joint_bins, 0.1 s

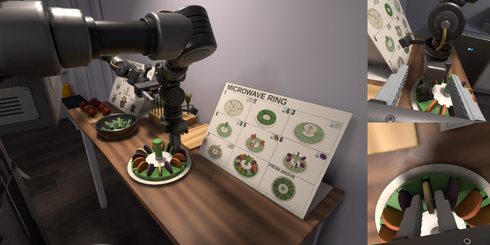R joints 90 -3 -122 90 -59 0 -10, 469 -16 51, 0 -1 -100, 23 -97 1, 20. L joints 71 57 -107 116 4 17 -119, 464 118 206, 17 -96 -23, -98 -18 0, 60. Torso joints 806. Base. Camera 206 -695 497, 37 83 -43, 91 -42 -4

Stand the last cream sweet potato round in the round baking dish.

128 128 128 128 128 128 128 46 128 128 128 128 128 128 128 138 128 128 128 128
